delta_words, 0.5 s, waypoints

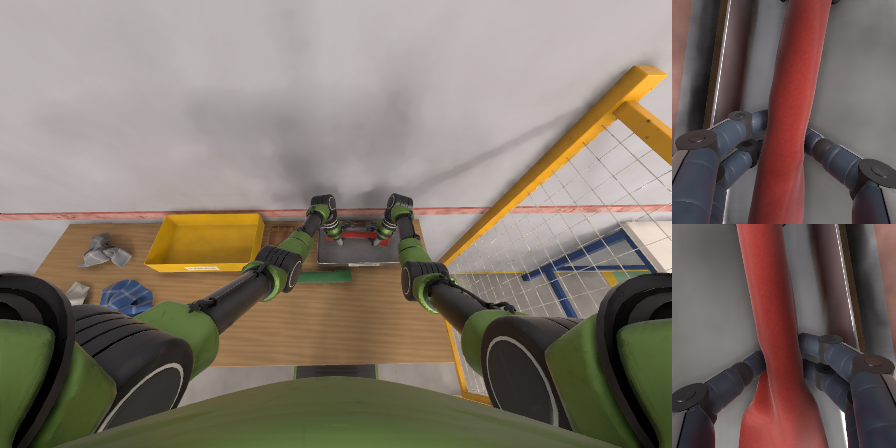R 157 898 496, -34 90 27, 9 -25 96, 18, tips 0 -19 144, 12 18 147, -12 15 147. L 32 898 496, 33 91 27, 9 25 -96, 11, tips 0 16 143, 12 -15 146, -12 -9 144. Base. Head 0 58. Camera 923, 0 85 53, 100 0 0

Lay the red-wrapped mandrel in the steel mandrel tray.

R left 1 down 1 near 3 tipaway 0 close 15t500513495i500488495m500491496 L right 1 down 2 near 1 tipaway 0 close 11t500491496i500509496m500503497
